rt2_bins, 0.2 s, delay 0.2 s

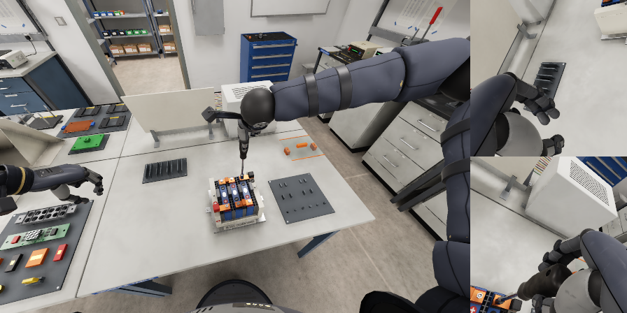R 521 -54 303, 0 0 -100, 100 -3 0, 26, tips 15 26 124, 24 67 125, 6 68 125, -10 42 56, -22 42 51. L 392 399 243, -1 0 -100, -82 57 1, 19, tips 15 -30 124, 24 -64 125, 7 -64 125, -10 -40 66, -22 -39 60. Base. Camera 129 -5 675, 67 -4 -74, -5 -100 0

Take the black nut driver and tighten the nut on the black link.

0 128 128 128 129 127 39 226 128 128 128 128 128 128 128 128 128 128 128 128 128 128 128 128 128 128 128 128 128 204 128 128 128 128 128 128 128 128 128 128 128 128 128 128 128 128 128 128
